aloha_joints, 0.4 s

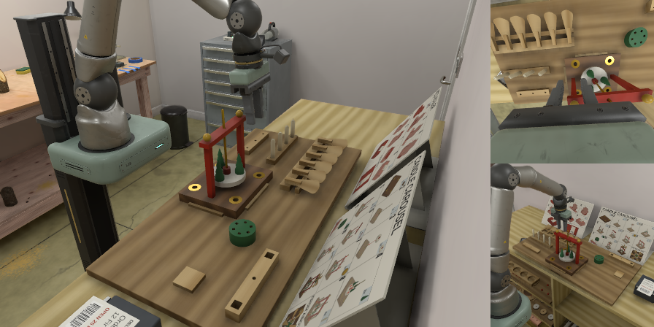R joints -9 15 -4 106 2 54 5, 522 53 1055, 10 3 -99, -1 -100 -3, 33. Torso joints 518. Base. Camera 903 -687 1381, -42 77 -48, 88 48 -1
[-0.163, 0.254, -0.069, 1.848, 0.040, 0.935, 0.085, 0.30, 0.518, 0.000, 0.000, 0.000]

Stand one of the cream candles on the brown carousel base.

[-0.306, 0.318, -0.030, 1.897, -0.009, 0.763, 0.294, 0.30, 0.518, 0.000, 0.000, 0.000]
